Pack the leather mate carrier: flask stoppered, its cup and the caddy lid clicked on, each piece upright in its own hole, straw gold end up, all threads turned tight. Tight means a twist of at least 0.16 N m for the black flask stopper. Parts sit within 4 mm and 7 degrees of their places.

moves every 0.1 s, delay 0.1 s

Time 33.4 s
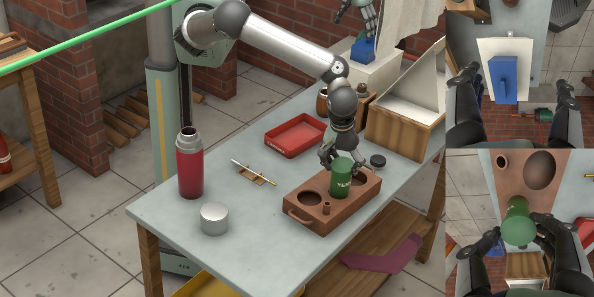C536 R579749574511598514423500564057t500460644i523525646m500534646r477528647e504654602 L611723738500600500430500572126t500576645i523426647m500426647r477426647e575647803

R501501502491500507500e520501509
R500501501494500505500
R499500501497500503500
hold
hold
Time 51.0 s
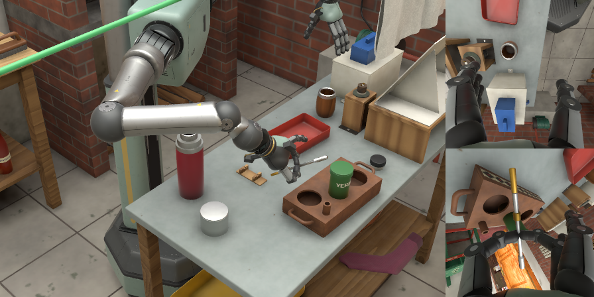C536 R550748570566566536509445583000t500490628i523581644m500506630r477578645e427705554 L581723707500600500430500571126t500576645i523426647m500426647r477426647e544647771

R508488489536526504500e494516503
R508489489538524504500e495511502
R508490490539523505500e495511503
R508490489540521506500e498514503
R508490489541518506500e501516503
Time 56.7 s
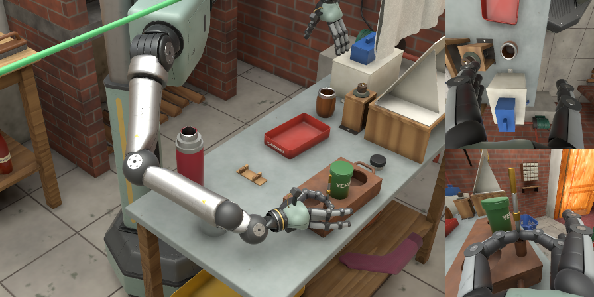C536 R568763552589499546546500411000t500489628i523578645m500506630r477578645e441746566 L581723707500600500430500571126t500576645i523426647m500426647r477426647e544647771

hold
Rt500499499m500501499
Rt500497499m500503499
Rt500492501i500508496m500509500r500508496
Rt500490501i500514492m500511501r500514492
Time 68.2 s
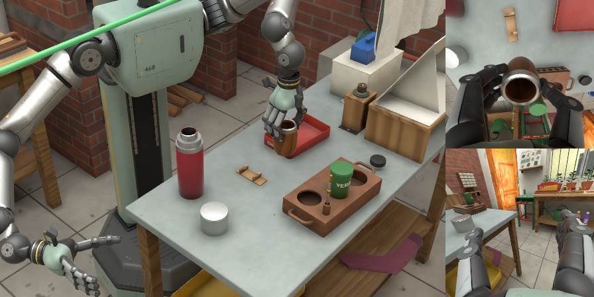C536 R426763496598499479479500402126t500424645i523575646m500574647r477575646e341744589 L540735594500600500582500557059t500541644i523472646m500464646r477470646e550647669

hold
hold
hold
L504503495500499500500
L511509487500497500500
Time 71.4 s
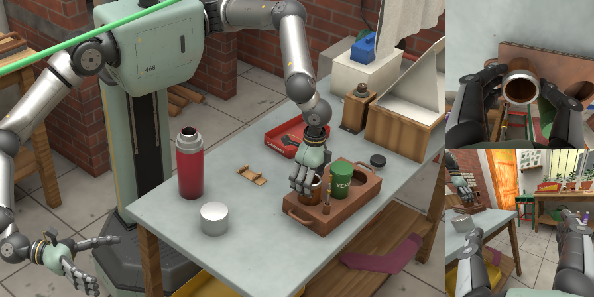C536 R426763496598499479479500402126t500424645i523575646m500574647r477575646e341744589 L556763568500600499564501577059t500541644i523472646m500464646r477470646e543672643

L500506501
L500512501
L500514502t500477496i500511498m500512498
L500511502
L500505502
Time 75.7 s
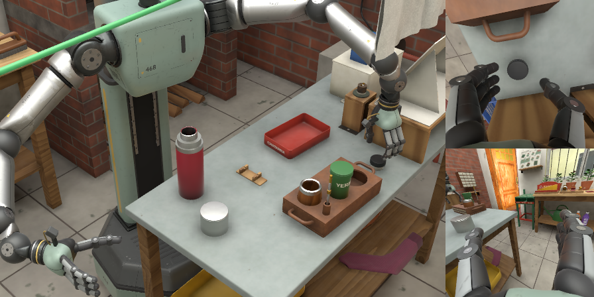C536 R426763496598499479479500402126t500424645i523575646m500574647r477575646e341744589 L617770621499600500448499586071t500545645i523456647m500456646r477456647e571679677

L502505502
hold
hold
hold
hold
L497508498t500498500i500502500m500502500r500502500
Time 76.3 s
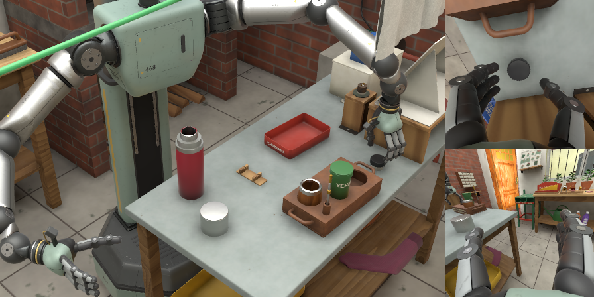C536 R426763496598499479479500402126t500424645i523575646m500574647r477575646e341744589 L618772621500600500447500585071t500545645i523456647m500456646r477456647e572681678

L495516495t500495500i500505500m500505500r500505500
L497519496
L499516499t500495500i500505500m500505500r500505500
L499510501t500495500i500505500m500505500r500505500
Lt500495500i500505500m500505500r500505500
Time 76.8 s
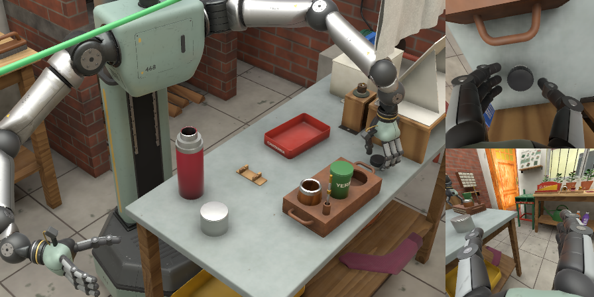C536 R426763496598499479479500402126t500424645i523575646m500574647r477575646e341744589 L617779619500600500447500585063t500541645i523461647m500461646r477461647e572686676

Lt500495500i500505500m500505500r500505500
Lt500495500i500505500m500505500r500505500
Lt500495500i500505500m500505500r500505500
Lt500495500i500505500m500505500r500505500
Lt500495500i500505500m500505500r500505500
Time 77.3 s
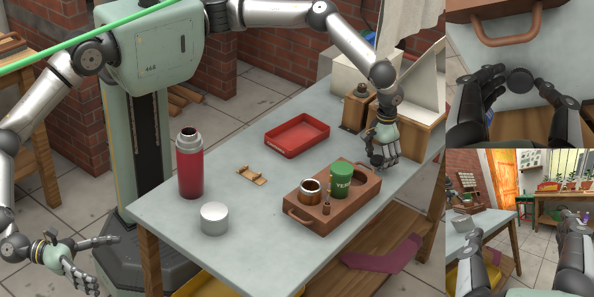C536 R426763496598499479479500402126t500424645i523575646m500574647r477575646e341744589 L617780619500600500447500585049t500534645i523468647m500468646r477468647e572686676

Lt500495500i500505500m500505500r500505500
Lt500501500i500505500m500499500r500505500
Lt500501500i500505500r500505500
Li500505500r500505500
Li500505500r500505500
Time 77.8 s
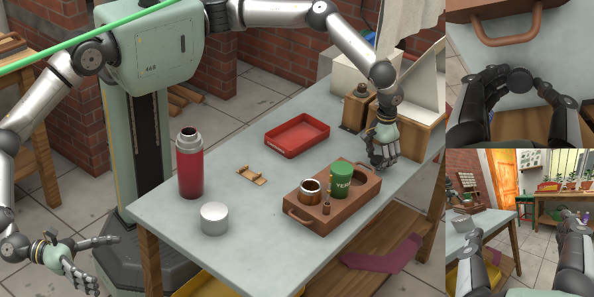C536 R426763496598499479479500402126t500424645i523575646m500574647r477575646e341744589 L617780619500600500447500585046t500532645i523475647m500469647r477475647e572686676

Li500505500r500505500
Li500505500r500505500
Li500505500r500501500
Li500505500
Li500505500
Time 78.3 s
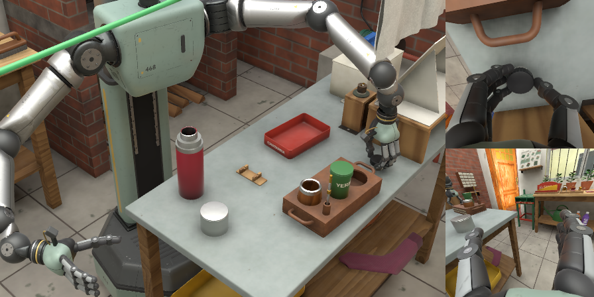C536 R426763496598499479479500402126t500424645i523575646m500574647r477575646e341744589 L617780619500600500447500585046t500533645i523483647m500469647r477480647e572686676

Lt500499500i500501500r500502500
Lt500489497i500504498m500505499r500507498
Lt500478494i500509496m500511498r500511496
Lt500472490i500514494m500514497r500514495
Lt500480494i500511496m500509498r500511496
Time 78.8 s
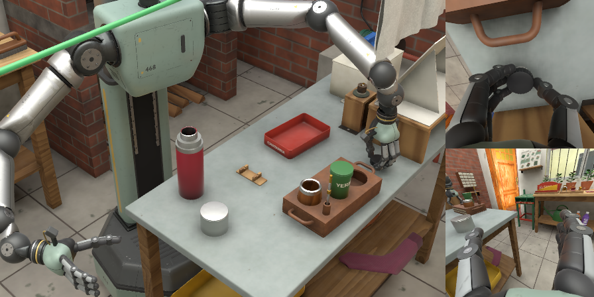C536 R426763496598499479479500402126t500424645i523575646m500574647r477575646e341744589 L617780619500600500447500585042t500531644i523484646m500471646r477481647e572686676

R501498503t500502500i500498500m500499499r500498500 L500497502t500483495i500509497m500508498
R503498510500499500500t500506500i500494500m500495499r500494500 L499489501
R506498521500497500500t500509500i500491500m500492500r500491500 L498478500
R511496535500494500500t500510500m500495500 L494464498
R516495546500492500500t500503500i500495500m500495500r500495500 L489452496
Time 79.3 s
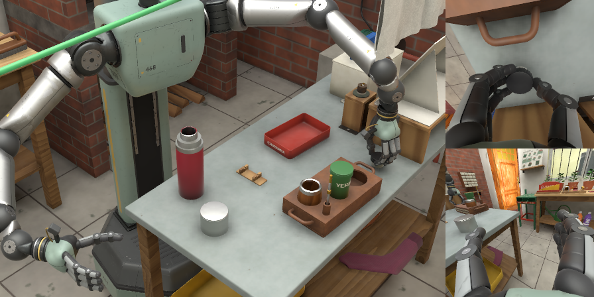C536 R428763500598499481481500402121t500430645i523568647m500568647r477568647e340745591 L617776619500600500447500585041t500530644i523484646m500471646r477481647e572684676

R518496552500489500500t500501500i500496500m500496500r500496500 L481447492
R519496555500487500500t500501500 L475447488501501500500t500482495i500510496m500509498
R519496555500486500500m500498500 L469451485501502499500t500479494i500511496m500511498r500513496e484467491
R519496555500485500500i500499500r500499500 L464455482501503499500t500476492i500513495m500512497r500514495e480463491
R519496555500485500500t500507502i500495501m500495501r500495501 L460459483501504499500t500482495i500510496m500509498r500511496e479466490
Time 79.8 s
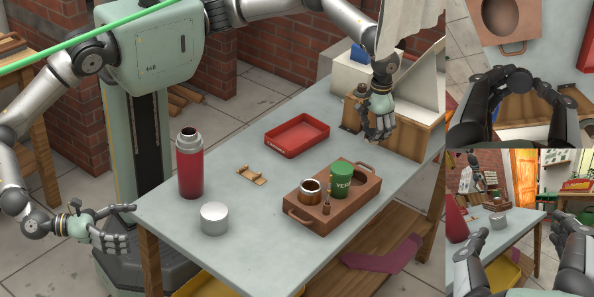C536 R437761528600500502502500400110t500435645i523562647m500562647r477562647e334747600 L606749613501600500449500586041t500530644i523485646m500471646r477481647e567668677

R520496555500485500500t500501500i500500499m500500499r500501500 L457463482501505499500t500483495m500508498e477468489
R520497556500485500500i500501500m500501500r500501500 L453467481501506499500i500509496e476471489
R519496555499486500500 L451470481501507498500i500509497e473472488
R518496552500488500500t500499499m500501500 L448474482501508498500e473476488
R516496546500489500500e501500498 L447476483501508498500e472477488
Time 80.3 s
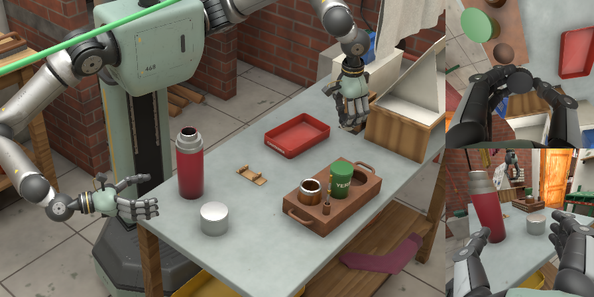C536 R449760562595500530530500405108t500437646i523562647m500562647r477562647e332746603 L579728602505600502459500591041t500530644i523485646m500471646r477481647e552647672

R514496538500491500500e502499496 L446479484501508498500e471478488
R512496532500493500500 L444482486501509497500e472482488
R508497524500495500500 L442485488501510497500e474486489
R505498516499497500500 L441487489501510497500e468483490
R503499509500498500500 L441490491501510497500e467483490
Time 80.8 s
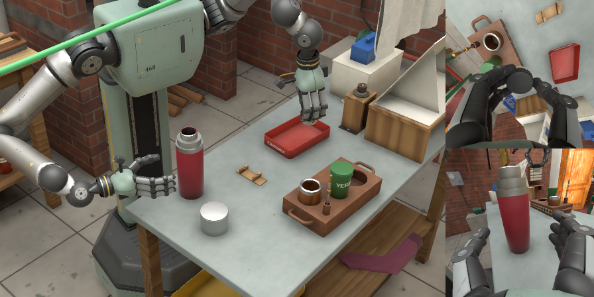C536 R454758578591500542542500409108t500437645i523562647m500562647r477562647e332746603 L552719594511599503473500596041t500530644i523484646m500471646r477481647e540639667

L441492493501510497500t500482495i500510496m500509498e471489491
L441494495500510497500t500483495e473492490
L441496497500510497500e473493490
R500498501 L440498500500511497500i500509497e472494490
L440499501500510497500e471496490
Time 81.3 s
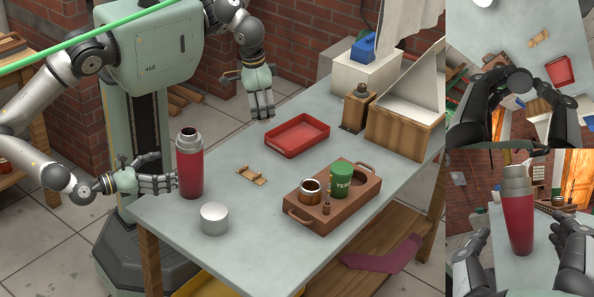C536 R455758580590500544544500410108t500437645i523562647m500562647r477562647e333747603 L520715589518598502492500600041t500530644i523485646m500471646r477481647e523632662

L439501502500509497500e469498489
L441503503500509497500e469499489
L446505504500508498500e471501489
L451505504500506499500e473502490
L459505503500504499500
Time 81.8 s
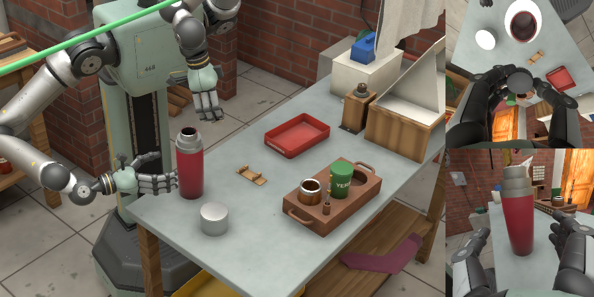C536 R455758580590500544544500410108t500437645i523562647m500562647r477562647e333747602 L485717590525597498510499599041t500530644i523485646m500471646r477481647e503630655

L468505501499503500500
L478505500
L488503500
L493501501500500500500
L496500501
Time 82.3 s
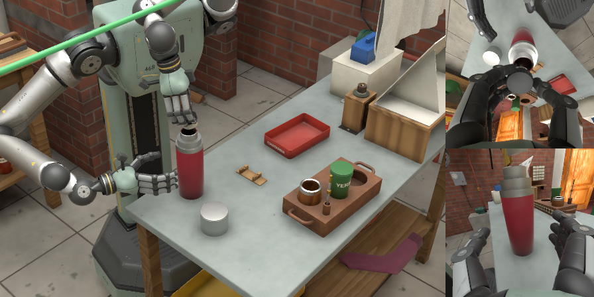C536 R455758580590500544544500410108t500437645i523562647m500562647r477562647e333747602 L472720589525597497514500599041t500530644i523485646m500471646r477481647e497632652

hold
hold
hold
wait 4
R501500501
hold
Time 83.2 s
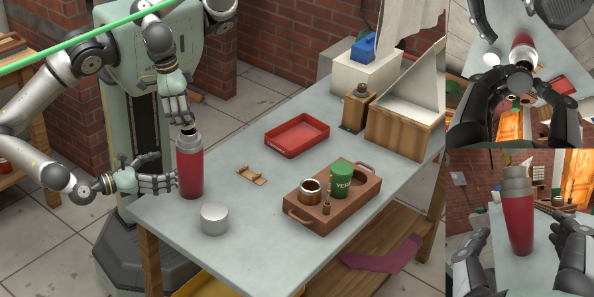C536 R455758580590500544544500410108t500437645i523562647m500562647r477562647e333747602 L471720589526597497514500599041t500530644i523485646m500471646r477481647e496632652

hold
hold
R506498505499500500500t500504500i500497500m500497500r500497500
R513497508t500505500i500495500m500495500r500496500
R520497512t500505500m500495500r500496500
R525497514i500495500m500495500r500496500
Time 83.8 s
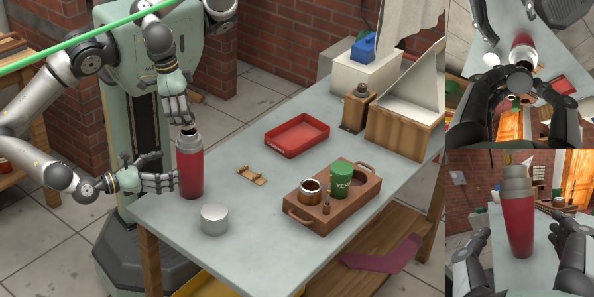C536 R459758582590500544544500410101t500440645i523559647m500559647r477559647e335749602 L471720589526597497514500599041t500530644i523485646m500471646r477481647e496632652

R527497515t500502500i500495500m500495500r500496500
R525498514t500502500i500495500m500495500r500496500
R519499510t500503500i500495500m500495500r500496500
R513499507t500503500i500495500m500495500r500495500
R506499505t500504500i500495500m500495500r500495500
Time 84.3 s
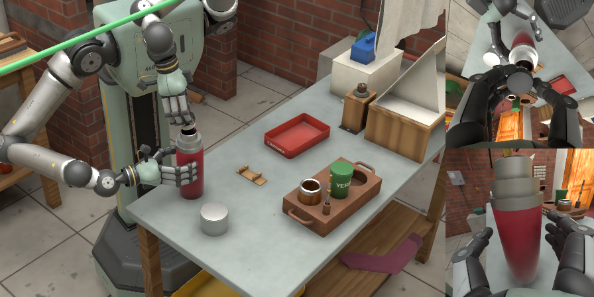C536 R471757588590500544544500410092t500443645i523553647m500552647r477554647e342756601 L471720589526597497514500599041t500530644i523485646m500471646r477481647e496632652

R502499503t500504500i500495500m500495500r500495500
Rt500504500i500495500m500495500r500495500
Rt500504500i500495500m500495500r500495500
Rt500504500i500495500m500495500r500495500
Rt500505500i500495500m500499500r500495500
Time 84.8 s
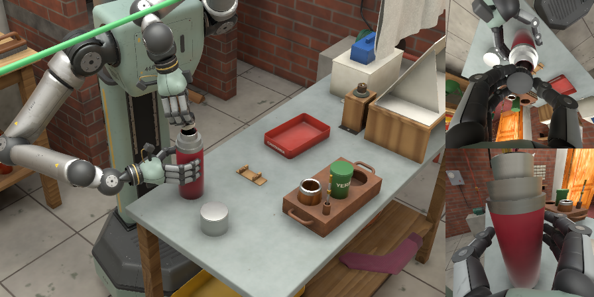C536 R472757589590500544544500410080t500448645i523545647m500545647r477546647e343756601 L471720589526597497514500599041t500530644i523485646m500471646r477481647e496632652

Rt500505500i500501500m500501500r500495500
Rt500505500i500501500m500501500r500499500
Rt500501500r500501500
Rt500509500i500494500m500494500r500494500
Rt500520498i500487499m500488499r500487499
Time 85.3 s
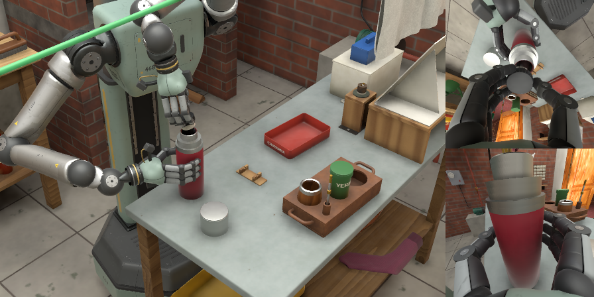C536 R472757589590500544544500410072t500454645i523543647m500543646r477544647e343756601 L471720589526597497514500599041t500530644i523485646m500471646r477481647e496632652

Rt500528495i500483498m500484498r500482498
hold
Rt500529495i500483498m500483498r500481498
Rt500528495
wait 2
L500507505
L500513509
L501512507
L500507503
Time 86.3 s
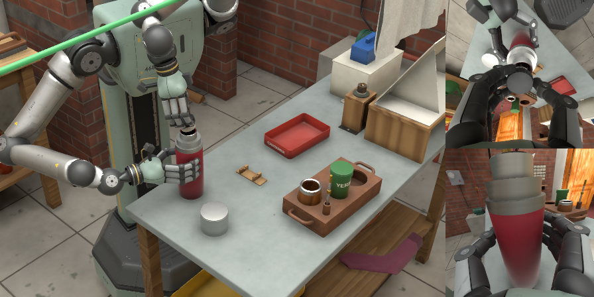C536 R472757589590500544544500410071t500455645i523543646m500543646r477543647e343757601 L471723590526597497514500599041t500530644i523485646m500471646r477481647e498633651

L499503502
L497501502
hold
L498499502
L499501502
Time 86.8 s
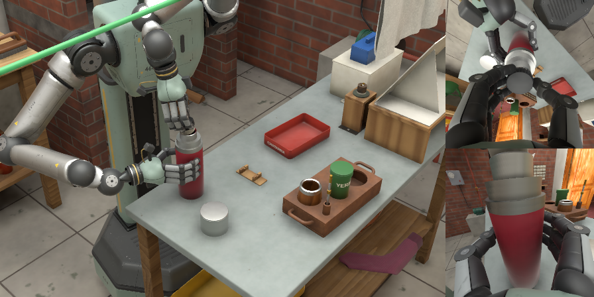C536 R472757589590500544544500410071t500455645i523543646m500543646r477543647e343756601 L470726591526597497514500599041t500530644i523485646m500471646r477481647e499634650

L500502502500500501500
L502502501501500506500t500482495m500510497
L504501501502500511500t500479494i500511496m500512497r500513496
L507502501502500514500t500482495i500509497m500510497r500511496e534506501
L507503501502500514500t500483496i500508497m500509498
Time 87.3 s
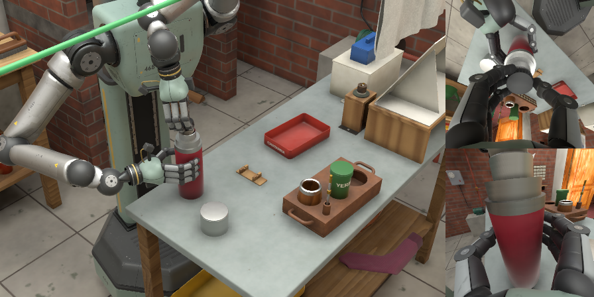C536 R472757589590500544544499410071t500454645i523543646m500543646r477543647e343756601 L471726591515599498514500599041t500530644i523485646m500471646r477481646e509636651

L505503501501500511500t500481495i500509497m500510498r500512496
L503502501501500508500t500482495i500507498r500512496
Lt500480494i500508497
Lt500478493i500509496m500512497r500513495
Lt500475492i500511496m500513497r500515495
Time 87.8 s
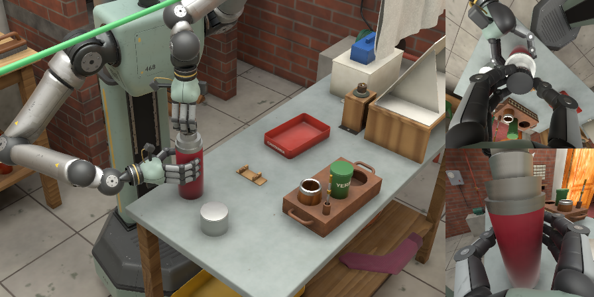C536 R472757589590500544544500410071t500454645i523542646m500543646r477543647e343756601 L473727591500600500514500599041t500530644i523486646m500471646r477481646e518638651

hold
L501501502500503500500
L501501502500516500500
L501502502500531500500
L501502503499544500500e492492506
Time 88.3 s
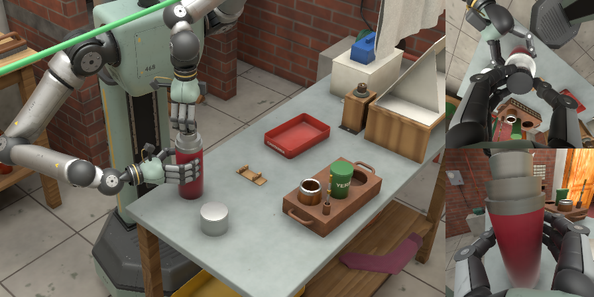C536 R472757589590500544544500410071t500454645i523542646m500543646r477543647e343756601 L473727591500600500524500597041t500530644i523486646m500472646r477481646e518638652

L501502503499553500500
L501501503499557499500
L501501502499559499500e487489508
L501502502499558500500
L501502503499558500500e487490508
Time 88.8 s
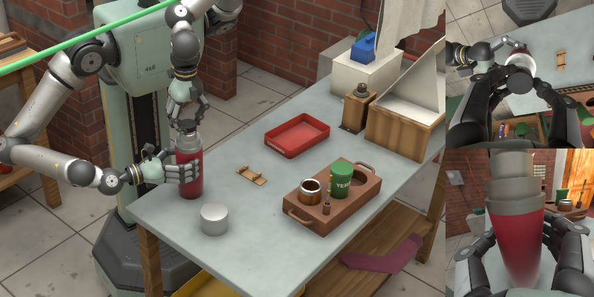C536 R472757589590500544544500410071t500454645i523542646m500543646r477543647e343757601 L473727591500600500593500537041t500530644i523486646m500472646r477481646e513632656

L501501502499558499500
R500499501 L501501502499558499500
L501502502500558500500e484492507
L502502502500558500500
L501501501499559499500
